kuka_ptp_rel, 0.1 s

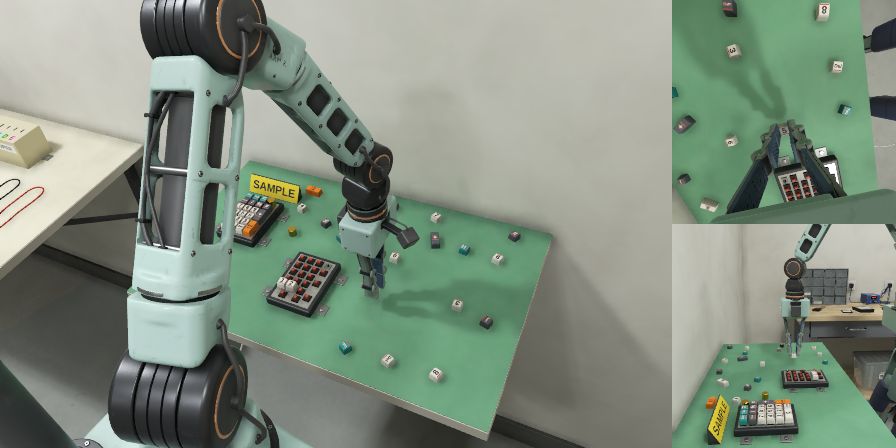R joints -22 34 -18 119 21 29 72, 451 43 55, 1 0 -100, -99 -11 -1, 16. Torso joints 429. Base. Camera -105 -338 847, 57 46 -69, 55 -83 -10

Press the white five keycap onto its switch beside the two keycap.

PTP_REL {A1 -0.85, A2 -1.22, A3 2.53, A4 0.26, A5 -3.08, A6 0.26, A7 -5.79}
GRIP(13.9)
